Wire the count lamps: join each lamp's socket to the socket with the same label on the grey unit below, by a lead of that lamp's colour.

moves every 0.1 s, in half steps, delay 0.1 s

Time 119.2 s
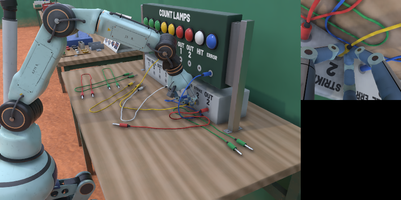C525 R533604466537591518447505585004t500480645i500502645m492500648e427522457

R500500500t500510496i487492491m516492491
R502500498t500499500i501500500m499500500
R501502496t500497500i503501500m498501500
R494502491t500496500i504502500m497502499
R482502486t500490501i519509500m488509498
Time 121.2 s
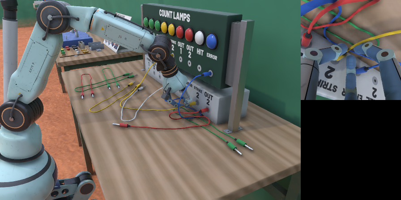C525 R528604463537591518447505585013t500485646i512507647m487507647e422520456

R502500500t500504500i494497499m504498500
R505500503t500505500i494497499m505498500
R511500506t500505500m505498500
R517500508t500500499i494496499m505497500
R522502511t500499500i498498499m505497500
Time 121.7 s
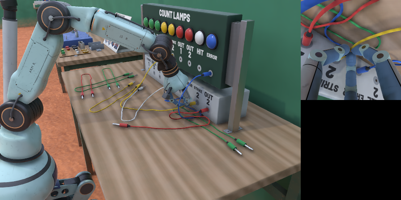C525 R529603463537591518447505585003t500489647i508506648m494505647e423520456

R524502513t500508497i490493494m506495496
R526502514500500500500t500509497
R530504514
hold
R512506509
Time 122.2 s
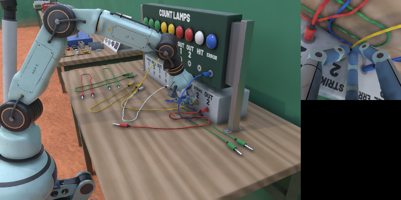C525 R533603465536592517448505585002t500489647i510505649m499505645e427523456

hold
hold
R507506506t500506497i490495494m500496498
R499504504t500498498i498499496m492501500
R496504501t500490500i507504498m484505502
R492502498t500488500i510506498m482507502
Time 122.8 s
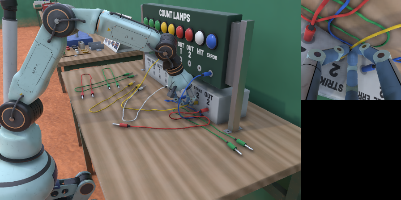C525 R533603465537591517448505585004t500487646i510506647m496505644e427522457

R481490492t500489501i512507500m483506503
R466476485t500494500i507504500m492504501
R448460477t500499500
R431446469
R422438461
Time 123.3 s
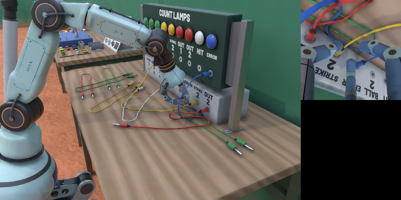C525 R523597461537591518447505585032t500476647i521512646m479512647e419518456

R423434457
R435430452500502500500
R453428443502504500500
R493442427504508499500
R531464412507510497500
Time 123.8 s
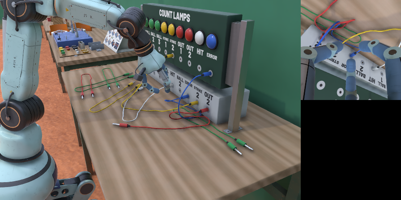C525 R507578447538591518449505586032t500476647i521512646m479512647e400510457

R549488402507510497500
R552506400505508497500
R551518402503508496500
R555524405503508496500
R562530411505508495500
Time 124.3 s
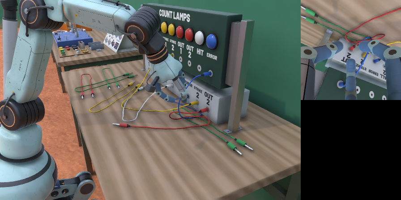C525 R520578421542589519457501590032t500476647i521512646m479512647e414515448

R568536420503508495500
R581540437503508495500
R590542460503510495500
R599544488503510495500
R601542513503508495500
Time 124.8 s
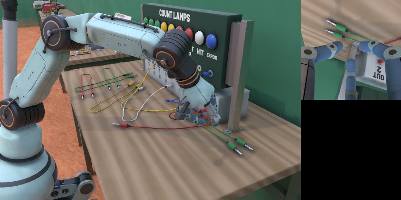C525 R542588404547586519464499593032t500476647i521512646m479512647e434529433

R599542533503508495500
R595542542505508495500
R581538542503506495500
R566536534
R550528527
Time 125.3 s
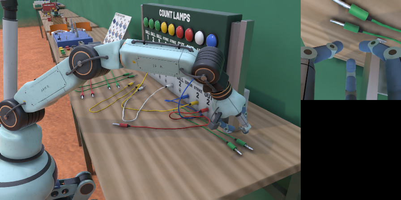C525 R566599412550584519469497595032t500476647i521512646m479512647e452549429

R532522515
R515510507
hold
hold
hold
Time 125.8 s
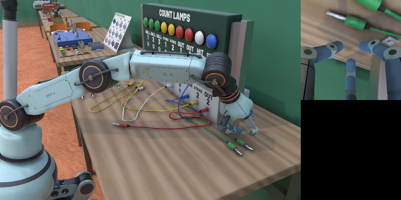C525 R572603415551584519469497595032t500476647i521512646m479512647e458560429

Rt500488500i491495500m507495500
hold
hold
Ri496498500
hold
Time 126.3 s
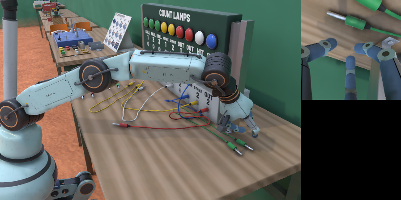C525 R572603415551584519469497595028t500465647i512507646m486508647e458560429

Rm501500500
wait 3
R500518500
R500536500
R500538500
R498530500
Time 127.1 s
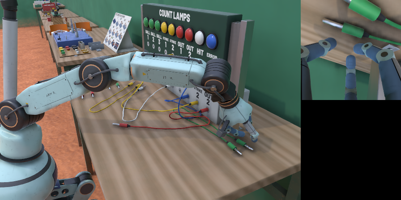C525 R572608415551584519469497595027t500464647i512507647m487508647e458559429

R493516496500502500500
R485506493
R480504490500504502500i505500502
R474502488500504502500i508500503
R468502487500506502500i512501504
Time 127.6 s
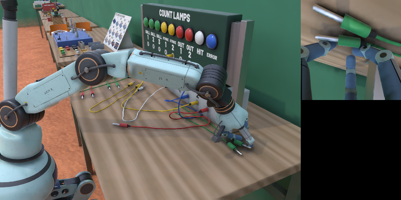C525 R569611413551584518472497596025t500465647i508506645m487508647e455555430

R462502484499506504500i515501505
R459502481499506504500i517503505
R457504481499508504500i518504506
R455506480499508504500i519505506
R453506480499506504500i519505506
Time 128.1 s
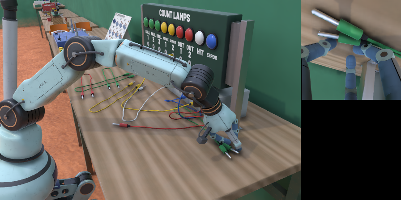C525 R558610409551585515478496597026t500465647i511506646m487508647e448544432

R452506478499506504500i519506506
R452506478499508504500
R455508480499508504500i519505505
R457508479499508504500i518503504
R457508479499506504500i518501504
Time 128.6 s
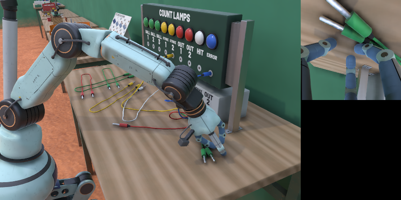C525 R546610403550586511485497599028t500465647i512509647m487508647e440534434

R459508481499506504500i517499503
R463506482499506504500i517497503
R470506486499504504500i515497503
R487496493499502504500i513497504
R502486500i510500504
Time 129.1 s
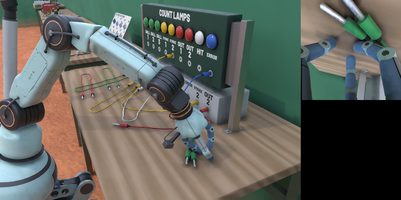C525 R536610399549587508490497599028t500465647i515505646m487508647e435529435

R509464504i504503504
R508446502i494506501
R504458501i489503498
Ri491500496
hold
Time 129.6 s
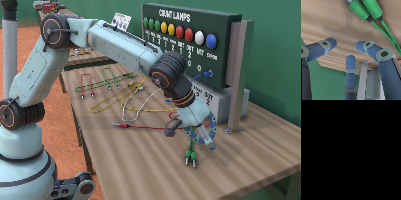C525 R538601399548588508490497599029t500465647i515509649m487508647e433528435

R500500500
R500496500
R498484500500504500500
R494472499500512500500
R490468500500530502500
R484474499497550504500
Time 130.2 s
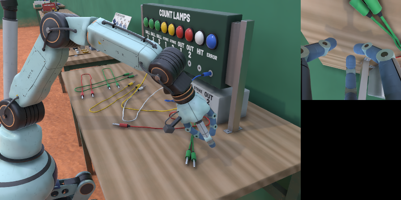C525 R537598399548587506494497600027t500465647i512507647m487508647e432527436

R482482498495562503500
R482488498495568503500
R482494498497568504500
R482498498497568504500
R484502497499568504500
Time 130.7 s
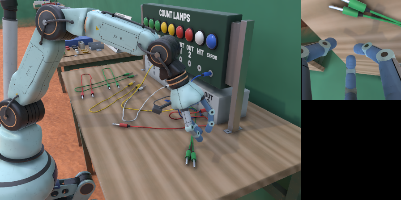C525 R532593398541589478548499588027t500465647i512507647m487508647e427523444

R484504497499570504500
R486506497499570506500
R488506498499568504500
R490508498499568504500
R490510498501570504500
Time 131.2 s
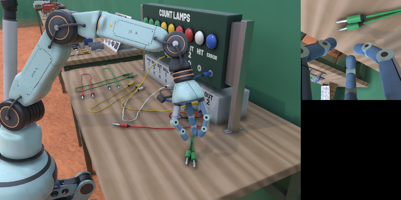C525 R527594397517590459591502541027t500465647i512507647m487508647e434527445

R494512499501570504500
R498516500502564502500
R504528503502546502500
R509540504502526502500
R513538507500512500500
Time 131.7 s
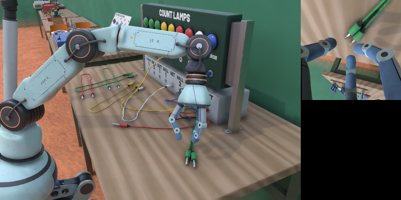C525 R525599397489590459599505484027t500465647i512507647m487508647e448541442

R513530507
R507516504
R504506501
hold
hold
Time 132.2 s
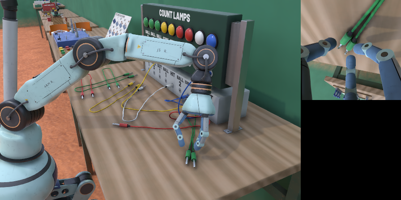C525 R528605398486590459598505479027t500465647i512507647m487508647e451546441

R488502477500502500500
R479504455
R475504444500502500500
R475504446500502500500
R475506446500504500500
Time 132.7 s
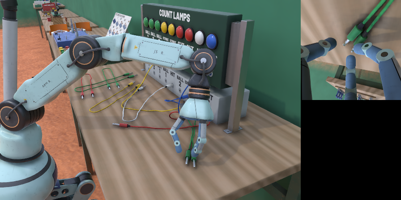C525 R524606390486590460597505478027t500465647i512507647m487508647e450544438

R478508450
R485516466
R493524486
R501518504
R507506518
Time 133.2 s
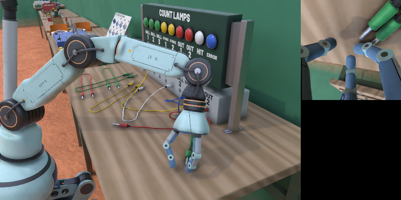C525 R519610379485590460597505476027t500465647i512507647m487508647e448543434

R507500524
R507498524
R510500519
R515500515
R518502514
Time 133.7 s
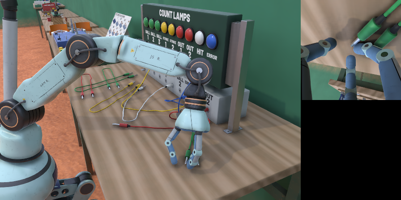C525 R521610385485590460597505476027t500465647i512507647m487508647e449543436

R518500514i500499500
R512500519
R508500528
R510500533
R510500533i500501500
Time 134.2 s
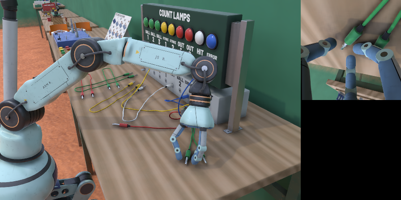C525 R525610390485590460597505476026t500465647i512506647m487508647e451546438

R508500532
R508500530
R504500519
hold
R500500500
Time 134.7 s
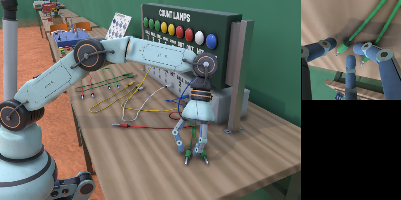C525 R527610398485590460597505476027t500465647i511507646m487508647e452547441

hold
hold
hold
R500502500500504500500
R500504500500508500500
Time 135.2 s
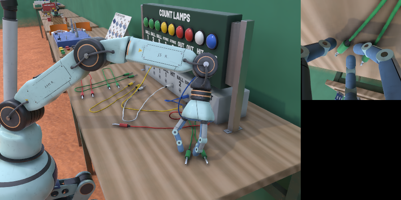C525 R527610398485590460597505476027t500465647i512507647m487508647e452547441

R500506498
R500506498i501500501
Ri502500502
R498504500i504501503
R498504500i507502504
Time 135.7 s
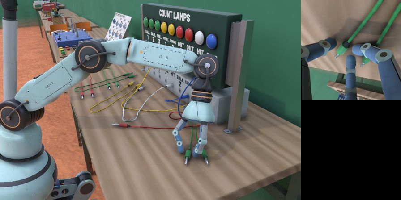C525 R527611398484590460596505472025t500465647i510506646m487508647e453548441

Ri509503504
Ri512504504
Ri514505504
Rt500505500i497498501m505497500
R500508500i497498501
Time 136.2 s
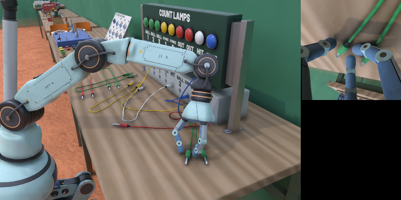C525 R527611398484590460596505472026t500465647i510506646m487508647e453548441

Rt500505500m505497500
R500508500t500505500i497498501m505497500
R500508500t500505500i498498501m505497499
Rt500505500m506497499
Rt500505500
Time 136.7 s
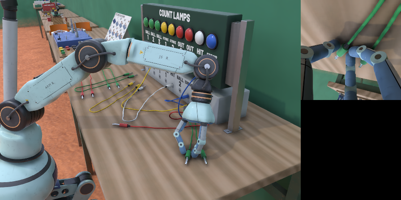C525 R527612398484590460596505473012t500472647i503502645m491504648e453548441

Rt500505500
Rt500508497i492495495m514494492
Rt500523489i475485478m532484474
Rt500535477i463478456m543477452
Rt500537474i461478449m544477445
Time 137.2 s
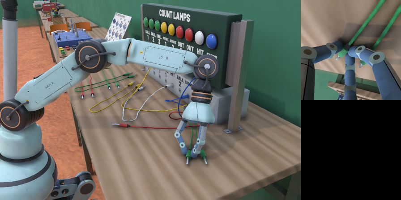C525 R527612398484590460596505472006t500477646i502501645m492502648e453548441

Ri461478450m544477446
R498500500t500536476i461478451
R491486496
R483464492t500533478i463478455m543478450
R471436494500498500500t500528484i467480465m540481460
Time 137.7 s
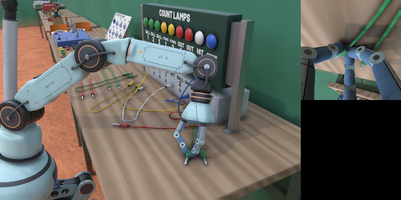C525 R526611398484590460596505472004t500479645i501502644m493501647e452547441

R461418500500492500500t500525487i470482470m537482466
R462416517500470500500t500525486
R470424537502448500500m537482465
R472430553502440500500
R471440561500440500500t500529483i466480463m540480459
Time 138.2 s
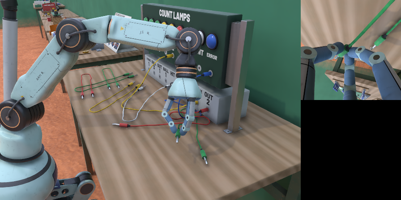C525 R518591401493591458600505495004t500479645i502502645m493501647e437530446

R471446570500440500500t500532479i463478457m543479452
R469452577500442502500t500535476i461477451m545477446
R471460582502446502500
R468466585502448500500
R465470591502448500500m545478446
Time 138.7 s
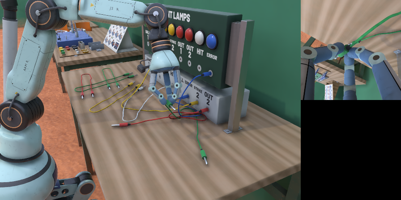C525 R510577421516590460587505548004t500479644i501502644m492501647e414515455

R464474593502448500500
R466480593502448500500
R466484593502448500500t500534477
R467490591502448502500
R467496591502444502500
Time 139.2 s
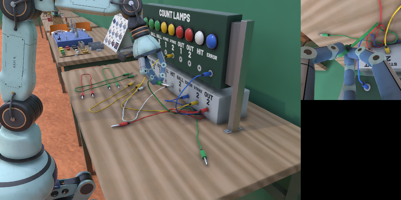C525 R501570446534590473554505584004t500480644i501502644m492501647e394509458

R467502587502442500500
R469512581502440500500
R474524576502436500500
R480534567502434500500
R488546557502432500500
